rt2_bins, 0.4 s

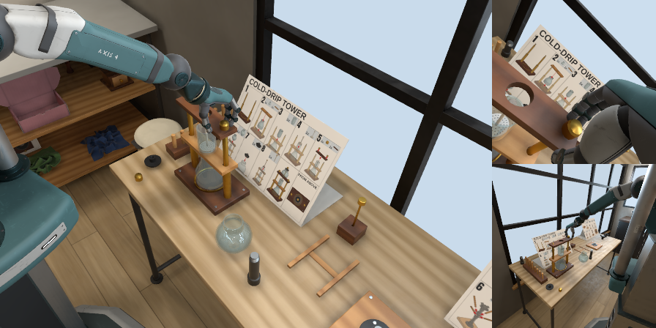R 240 581 314, 0 0 -100, 33 95 0, 44, tips 15 19 125, 22 77 126, 4 80 127. Base. Camera 780 -76 993, -41 59 -70, 82 57 0

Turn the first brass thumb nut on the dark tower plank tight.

0 139 138 128 128 128 126 154 128 128 128 128 127 128 128 128 127 128 128 128
